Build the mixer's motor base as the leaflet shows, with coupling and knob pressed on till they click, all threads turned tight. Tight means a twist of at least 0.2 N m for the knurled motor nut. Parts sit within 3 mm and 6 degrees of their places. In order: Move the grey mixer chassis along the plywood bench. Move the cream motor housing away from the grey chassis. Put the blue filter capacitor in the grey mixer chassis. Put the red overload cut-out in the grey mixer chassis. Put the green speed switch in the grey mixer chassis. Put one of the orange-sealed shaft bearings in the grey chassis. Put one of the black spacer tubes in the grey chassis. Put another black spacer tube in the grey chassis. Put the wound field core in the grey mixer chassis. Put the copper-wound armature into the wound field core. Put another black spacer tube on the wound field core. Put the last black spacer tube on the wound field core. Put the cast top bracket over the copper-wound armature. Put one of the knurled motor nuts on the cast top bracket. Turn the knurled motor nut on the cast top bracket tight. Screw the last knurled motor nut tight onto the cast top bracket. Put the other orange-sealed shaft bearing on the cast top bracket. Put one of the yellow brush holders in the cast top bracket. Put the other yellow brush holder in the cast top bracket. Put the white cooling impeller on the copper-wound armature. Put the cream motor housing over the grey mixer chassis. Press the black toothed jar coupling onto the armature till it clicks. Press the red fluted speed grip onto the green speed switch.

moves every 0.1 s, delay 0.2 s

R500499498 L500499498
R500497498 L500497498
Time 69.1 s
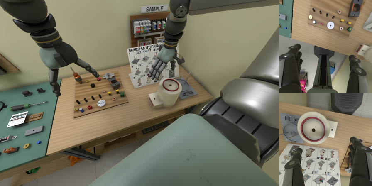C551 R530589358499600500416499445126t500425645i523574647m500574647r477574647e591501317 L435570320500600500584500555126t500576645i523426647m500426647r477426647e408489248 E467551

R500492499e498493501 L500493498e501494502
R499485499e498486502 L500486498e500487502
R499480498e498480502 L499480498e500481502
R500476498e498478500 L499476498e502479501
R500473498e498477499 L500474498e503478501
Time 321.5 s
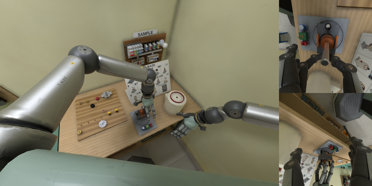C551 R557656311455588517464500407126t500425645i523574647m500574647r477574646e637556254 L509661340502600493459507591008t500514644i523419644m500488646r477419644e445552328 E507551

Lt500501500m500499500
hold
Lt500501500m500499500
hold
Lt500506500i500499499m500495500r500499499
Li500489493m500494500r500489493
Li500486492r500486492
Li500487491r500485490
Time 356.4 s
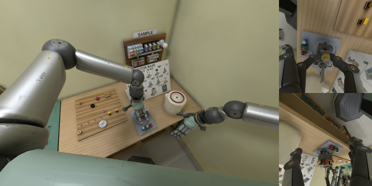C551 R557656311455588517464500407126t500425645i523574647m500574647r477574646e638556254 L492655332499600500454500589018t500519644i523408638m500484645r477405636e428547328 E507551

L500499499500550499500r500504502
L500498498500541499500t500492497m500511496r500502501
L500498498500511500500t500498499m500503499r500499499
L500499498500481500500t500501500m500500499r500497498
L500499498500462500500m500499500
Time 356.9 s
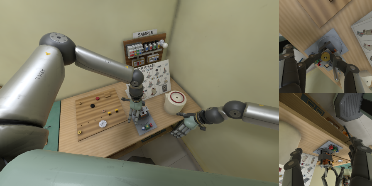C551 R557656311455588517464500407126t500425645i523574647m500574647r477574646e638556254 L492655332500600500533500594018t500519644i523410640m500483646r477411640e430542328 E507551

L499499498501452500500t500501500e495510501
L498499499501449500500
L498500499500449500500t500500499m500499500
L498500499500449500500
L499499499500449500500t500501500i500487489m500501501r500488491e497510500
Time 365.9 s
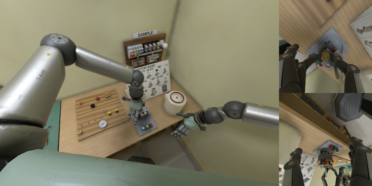C551 R557657311455588517464500407126t500425645i523574647m500574647r477574646e638556254 L492656332500600500536500593018t500520644i523422645m500484645r477415643e430543328 E507551

L499499499500452500500t500501500r500501500
L498499499500450500500r500501500
L497500499500450500500r500501500
L498500499501449500500r500495497e495511501
L499500499501449500500t500502501i500476484m500500501r500473482
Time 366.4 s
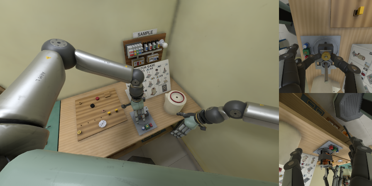C551 R557656311455588517464500407126t500425645i523574647m500574647r477574646e637556254 L492654332500600499458500591022t500522644i523421645m500482645r477423647e428547328 E507551

L500499499500450500500t500500501
L499499499500459500500t500495499i500485490m500508498r500480486
L499499499500489500500t500489496i500501501m500516494r500496496e501501501
L499500499500519500500t500487496i500506505m500518493r500504503
L499499499500538499500t500488496i500507506r500506505
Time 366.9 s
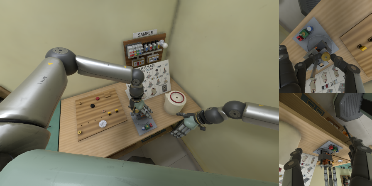C551 R557657311455588517464500407126t500425645i523574647m500574647r477574646e637556254 L492655332499600499405500531020t500521644i523400631m500483646r477401632e426554328 E507551

L498499499500547499500i500506505r500507505e502489500
L499499499500550500500i500505504m500517493r500507505
L499499499500551500500r500506504
L499499499500550500500r500506504
L500499499500550500500e508486500
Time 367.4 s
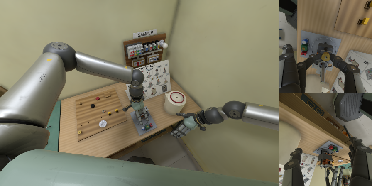C551 R557657311455588517464500407126t500425645i523574647m500574647r477574646e638556254 L492656332500600500454500589018t500520644i523409639m500484646r477410639e427549328 E507551

L500499499500551500500
L500499499500541500500t500493498i500501500m500511496r500501500
L500499499500511500500t500498499i500501500m500503499r500499499
L500499499500481500500t500501500i500499500m500499500r500498499
L500499499500462499500i500499500
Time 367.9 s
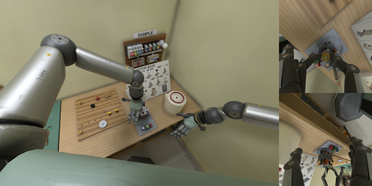C551 R557657311455588517464500407126t500425645i523574647m500574647r477574646e638556254 L492656332499600500533500594018t500520644i523412640m500484646r477415642e430543328 E507551

L499499499501452500500t500501500e494510501
L498500499501449500500t500501500m500500499
L498500499500450500500t500501500
L498500498500449500500
L499499499500449500500t500499500i500487489m500500501r500484488e497510500
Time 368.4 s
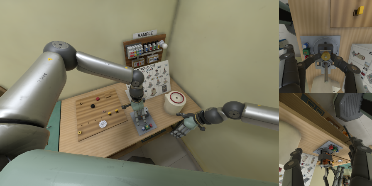C551 R557658311455588517464500407126t500425645i523574647m500574647r477574646e637556255 L492656332500600500458500591023t500522644i523410640m500482646r477413641e428548328 E507551

L499499499501449500500m500502501
L499499499501459500500t500497499i500490491m500504499r500489491
L499499499500490500500t500492498i500496497m500511496r500499499
L499499499500519500500t500487496i500501501m500518493r500506505
L499499499500538500500i500504503r500506505e504489501
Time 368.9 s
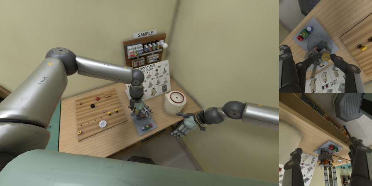C551 R557657311455588517464500407126t500425645i523574647m500574647r477574646e637556254 L492656332500600500405500531021t500521644i523403634m500483646r477399631e426554328 E507551

L499499499500547500500t500488496i500506505r500506505
L499499499499550500500i500506504r500507505
L499499499499551500500r500506504
L500499499500551500500i500502501e507487500
L500499499500551499500i500499499r500505503
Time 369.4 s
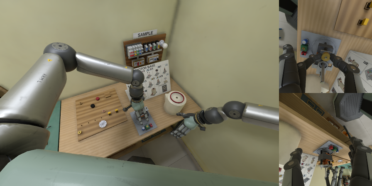C551 R557657311455588517464500407126t500425645i523574647m500574647r477574646e637556254 L492656332499600499453500588018t500520644i523410640m500484645r477408638e427550328 E507551

L500499499500551500500r500505503
L500499499500540500500t500492498i500497498m500511496r500503502
L500499499500510500500t500498499i500498499m500503499r500498499
L500499499500481499500t500501500m500500499e500503500
L500499498500462499500i500498499m500500499
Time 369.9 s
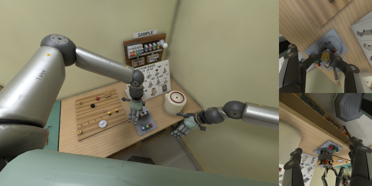C551 R557656311455588517464500407126t500425645i523574647m500574647r477574646e638556254 L492655332499600500533500594018t500520644i523416643m500483646r477414642e430543328 E507551

L499499498500453500500t500501500m500500499
L498500499500449500500t500501500m500499500r500499499
L498500499500449500500t500501500i500498499r500498498
L498499499501449500500e497510500
L499499499501449500500t500498500i500483487m500500501r500486489
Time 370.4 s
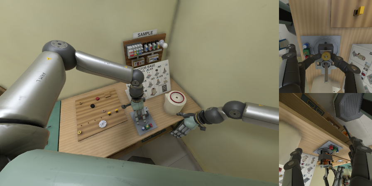C551 R557657311455588517464500407126t500425645i523574647m500574647r477574646e637556254 L492655332500600499458500591023t500522645i523414642m500482645r477412640e427548328 E507551

L499500499500450500500t500499500m500499501
L499500499500460500500t500495499i500489491m500506499r500492494
L499499499500490500500t500490497i500500499m500514495r500504503
L499499499500519500500t500487496i500506505m500518493e503494501
L499499499500538500500i500506505r500506505
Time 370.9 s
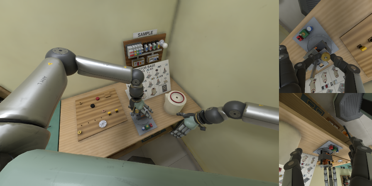C551 R557656311455588517464500407126t500425645i523574647m500574647r477574646e637556254 L492655332500600500405500531021t500521644i523400631m500483646r477399631e425554328 E507551

L499499499500547500500t500488496i500506505m500517493r500507505
L499499499500551500500i500507505r500507504e506486500
L499498499500551500500i500506504r500507504
L500498499500550500500r500507504
L500499499499551500500i500504503r500507504
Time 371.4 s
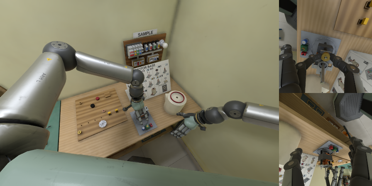C551 R557656311455588517464500407126t500425645i523574647m500574647r477574646e638556254 L492655332499600500454500589018t500519644i523409638m500484646r477411639e428548328 E507551

L500499499499551500500i500504503r500507504e508487500
L500498499500541499500t500492497i500503501m500511496r500503501
L500499499500511499500t500498499i500499499m500503499r500497499
L500499498500481500500t500501500m500500499r500495497
L500499498500461500500m500499500r500496498
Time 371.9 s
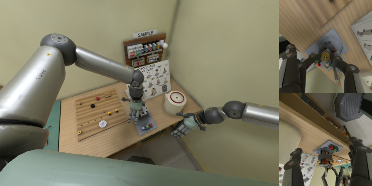C551 R557657311455588517464500407126t500425645i523574647m500574647r477574646e638556254 L492656332500600500533500594019t500519644i523415643m500483646r477419643e430543328 E507551

L499499499501452500500t500501500
L498499499501450500500t500501500m500499500e496512500
L497499499500450500500
L498499498500449500500
L499499499500450500500t500498500i500481486m500501501r500484488e497509501
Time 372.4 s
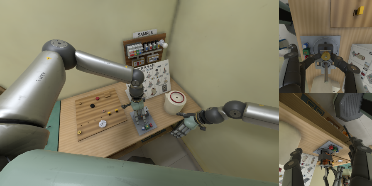C551 R557656311455588517464500407126t500425645i523574647m500574647r477574646e637555254 L492654332500600500458500591023t500522645i523416643m500481646r477414641e428547328 E507551

L499500499500450500500t500499500m500500501
L499500499501455500500t500495499i500486489m500506499r500489492
L499500499501475500500t500491497i500498498m500513495r500502502
Lt500488496i500505504m500517493
L499499499500499500500t500489496i500506505r500506505
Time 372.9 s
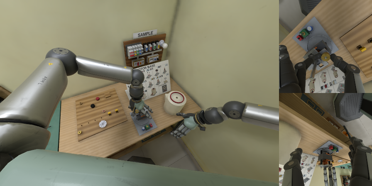C551 R557657311455588517464500407126t500425645i523574647m500574647r477574646e637556255 L492656332499600500404500526020t500521645i523400631m500482646r477399631e426554328 E507551

Lt500488496i500506505m500517493r500506505
Li500507505r500507505
L499499499500504499500r500507504
L499499499500515499500i500504503m500518493r500506504
L499499499500527500500i500504503r500507504
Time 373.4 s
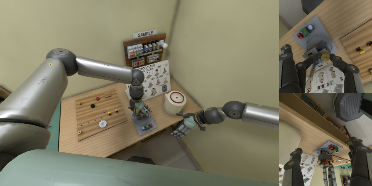C551 R557657311455588517464500407126t500425645i523574647m500574647r477574646e637556254 L492656332499600500403500524018t500519644i523409638m500483646r477409639e426555328 E507551

L500499499500539500500e505490501
L500499499500548500500i500501500
L500499499500550500500m500517493r500503501
L500499499500550500500e507489500
L500499499500551500500r500503501
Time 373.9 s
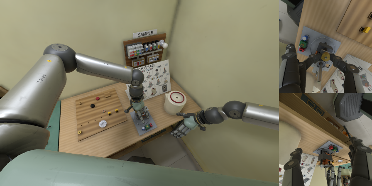C551 R557657311455588517464500407126t500425645i523574647m500574647r477574646e638556254 L492655332500600500438500579018t500519644i523414642m500484646r477417643e427551328 E507551

L500498499500550500500r500503501
L500498499499550500500e506487500
L500499499499541500500t500492497i500496498m500511496
L501499499500512499500t500498499i500499499m500503499r500499500
L501499498501481499500t500501500i500501500m500499500
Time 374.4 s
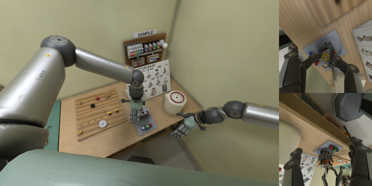C551 R557657311455588517464500407126t500425645i523574647m500574647r477574646e638556254 L492656332499600499525501597018t500519644i523417643m500484646r477422645e429545328 E507551

L500499498500461500500i500501501
L499499499500452500500t500501500e498511500
L498499499500449500500t500501500m500500499
L498499499501449500500t500501500i500497499m500498500r500496498
L498499499501450500500t500501500i500497498m500498500e498511500
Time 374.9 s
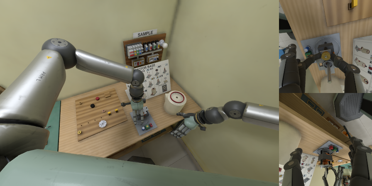C551 R557656311455588517464500407126t500425645i523574647m500574647r477574646e637555254 L492655332500600500476500597023t500522645i523416643m500482646r477420644e428546328 E507551

L498500499500449500500t500498500i500482486m500501501r500478485
L499500499500449499500t500499500i500483487m500501500
L499500499500460500500t500494498i500487490m500508497r500488491
L499499499500489500500t500490496i500497498m500515494r500503502
L500499499500519500500t500487496i500505504m500518493e504494501
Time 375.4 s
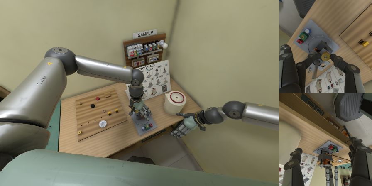C551 R557657311455588517464500407126t500425645i523574647m500574647r477574646e637556255 L492656332500600499407500538023t500522645i523402634m500481646r477401632e425554328 E507551

L499499499500539500500i500507506r500506505
L499499499500547500500i500507505r500507504
L499499499500550500500i500505503r500507504e504487501
L499499499500551500500i500504503r500507504
L500499499500550500500t500489496i500506503r500505503
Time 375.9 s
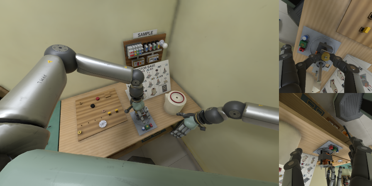C551 R557657311455588517464500407126t500425645i523574647m500574647r477574646e637556254 L492656332499600500438500578018t500519644i523408638m500484645r477409638e427552328 E507551

L500499499500550500500i500505503r500505503e505488500
L500499499499551500500r500505503
L500499499499541500500t500493497m500511496r500502501
L500499498500510499500t500498499i500499499m500503499r500499499
L500499498501481499500t500501500m500499500r500497498
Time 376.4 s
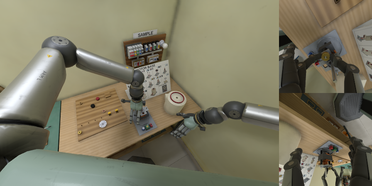C551 R557657311455588517464500407126t500425645i523574647m500574647r477574646e638556254 L492656332499600499526501597018t500519644i523415642m500484645r477417642e430545328 E507551

L500499499500462500500e496507501
L499499499500452500500t500501500m500499500
L498499499500449500500t500501500i500499500
L498500499500449500500
L498500499501450500500e497510500
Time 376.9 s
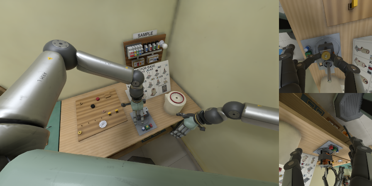C551 R557658311455588517464500407126t500425645i523574647m500574647r477574646e637556255 L492656332500600500475500597023t500522645i523414641m500481646r477415641e428548328 E507551

L498500498501450500500t500498500i500485488m500500501r500483488
L499499499500449500500t500499500
L499499499500459500500t500494499i500490493m500508498r500489493
L499499499500489500500t500490496i500503502m500515494r500501501
L499499499500519500500t500487495m500519492r500506505e503494501
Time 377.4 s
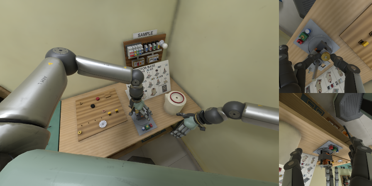C551 R557657311455588517464500407126t500425645i523574647m500574647r477574646e637556255 L492656332500600499407500538023t500522645i523401632m500481647r477401631e426554328 E507551

L499499499500539500500t500488496i500506505m500517493r500506505
L499499499500548500500i500507505m500517493r500506505
L500499499500550500500i500507504r500507505e504487501
L500498499500550500500t500488496i500507504r500507504
L500499499500550500500i500507504r500507504
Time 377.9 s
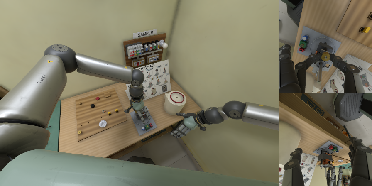C551 R557657311455588517464500407126t500425645i523574647m500574647r477574646e637556254 L492656332500600500438500579018t500519644i523408637m500484645r477407637e426551328 E507551

L500499499500551500500i500506504r500507504
L500498499499551500500i500506503r500507504e506486500
L500499499499541500500t500492497i500503501m500511496r500503502
L500499499500511499500t500498499i500498499m500503499r500498499
L500498498501481499500t500501500i500495498m500499500r500495497
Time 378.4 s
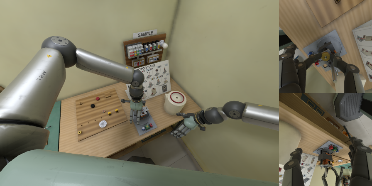C551 R557657311455588517464500407126t500425645i523574647m500574647r477574646e638556254 L492656332499600499526501597018t500519644i523418643m500484646r477417643e430545328 E507551

L500499498500462500500i500496498
L499499499500452500500t500501500e498512500
L498500499500449500500t500501500m500499500
L498499499501450500500
L498499499501450500500e498509500
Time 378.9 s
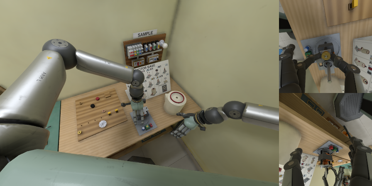C551 R557656311455588517464500407126t500425645i523574647m500574647r477574646e637556254 L492655332500600500475500597022t500522645i523414641m500482646r477413640e428547328 E507551

L498500499500450500500i500483488m500501501r500485489
L499500499500450500500t500498500i500484489m500502500
L499500499500460500500t500494498i500491493m500509497r500491494
L499499499500489500500t500489497i500504503m500516494r500504503
L499499499500519500500t500487496i500506505m500518493
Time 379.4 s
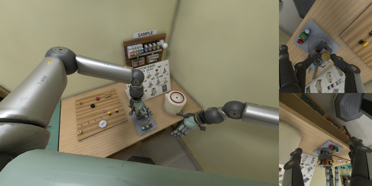C551 R557657311455588517464500407126t500425645i523574647m500574647r477574646e637556254 L492655332500600499408500538022t500522645i523400632m500482646r477400632e426553328 E507551

L499499499500538500500i500506505r500506505e505489501
L499499499500548499500i500507505m500518493r500507505
L499499499500551499500i500507505
L499498499500551500500i500507504r500506504
L500499499500550500500i500506503r500506503e509487500
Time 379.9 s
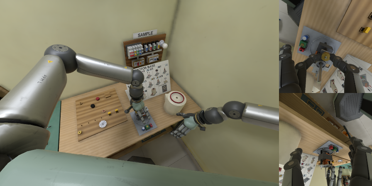C551 R557657311455588517464500407126t500425645i523574647m500574647r477574646e637556255 L492656332500600499438500578018t500520644i523409638m500484646r477409638e427551328 E507551

L500499499500551500500
L500498499500551500500i500505503m500517493r500505502
L500499499500544500500i500506503r500506503
L500499499500525500500
hold
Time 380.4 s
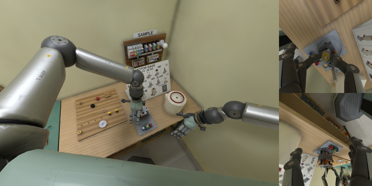C551 R557657311455588517464500407126t500425645i523574647m500574647r477574646e638556254 L492656332499600500527500596018t500520644i523417643m500484646r477417643e429545328 E507551

hold
L500499499500487499500t500489496i500501500m500516494r500502501
L500499499500473499500t500495499m500507498r500501500
L500498498500461500500t500501500i500499500m500501500r500499500e499508500
L500499498500453500500m500499500
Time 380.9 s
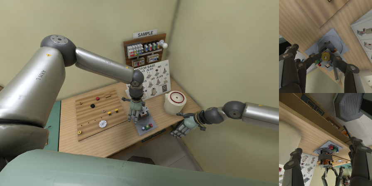C551 R557657311455588517464500407126t500425645i523574647m500574647r477574646e638556254 L492656332500600500529500596018t500519644i523422645m500484646r477422645e430544328 E507551

L500499499500450500500t500501500
L498499499501449500500
L498500499501449500500t500501499m500499499e495511501
L498500498500450500500t500498499i500477485m500503499r500478485
L499499499500450500500t500493498i500480487m500510497r500481487
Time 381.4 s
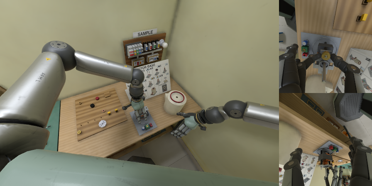C551 R557656311455588517464500407126t500425645i523574647m500574647r477574646e637556254 L492654332500600500444500583022t500522645i523420645m500482646r477420645e427549328 E507551

L499500499501454500500t500488496i500492494m500517494r500492494
L499500499501482500500t500487496i500505503m500518493r500506504e500503500
L499499499500514500500r500507504
L499499499500536500500i500507504r500507504
L499499499499547500500i500507504r500507504e504489501
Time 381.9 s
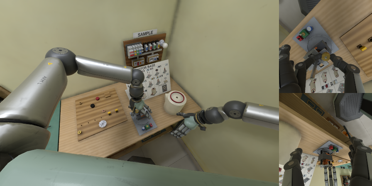C551 R557656311455588517464500407126t500425645i523574647m500574647r477574646e638556254 L492655332499600500407499536018t500520644i523407637m500484646r477408637e426554328 E507551

L499499500499550500500i500507504
L499500500500550500500i500505503r500505503
L500499499500550499500i500505503r500505503e505487500
L500499499500550500500i500505503r500505503
L500499499500550500500i500505503r500505503
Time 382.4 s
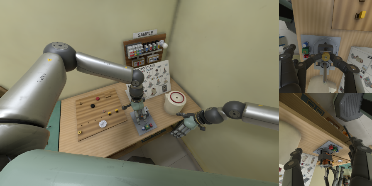C551 R557657311455588517464500407126t500425645i523574647m500574647r477574646e637556255 L492656332500600500468500595018t500520644i523416642m500484646r477417642e427549328 E507551

L500499499500545500500t500491497i500503501m500513495r500502501
L500499499500518500500t500497499i500499499m500505499r500499499
L500499499500486499500t500501500i500497498m500499500r500497498
L500499499500464499500e498508500
L500500498500454500500t500501500
